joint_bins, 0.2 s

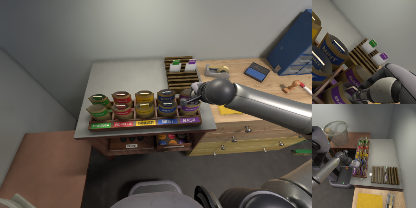R joints 94 76 85 137 -123 -72 70, 430 -172 128, 0 3 -100, 100 -6 -1, 0, tips 12 33 106, 14 45 106, 6 37 55, -8 35 49. Torso joints 793. Base. Head -4 57. Camera 120 -7 593, 54 -4 -84, -7 -100 0

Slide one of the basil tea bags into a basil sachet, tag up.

135 122 132 114 140 127 117 17 128 118 128 127 137 128 128 127 131 128 127 131 128 128 128 128 128 128
